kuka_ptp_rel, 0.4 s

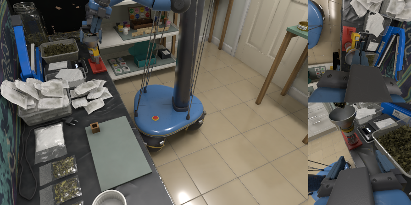R joints -9 11 58 61 -73 -105, 457 33 72, -3 85 -53, 100 3 1, 94. L joints -11 -20 129 -13 -88 120, 387 207 204, 39 16 -91, 85 33 42, 6. Torso joints 776. Base. Camera 164 1178 595, -5 -75 -66, -100 6 1

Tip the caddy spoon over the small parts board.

L: PTP_REL {A1 -12.73, A2 -0.53, A3 -1.96, A4 -16.37, A5 0.22, A6 1.14}
L: GRIP(0.0)
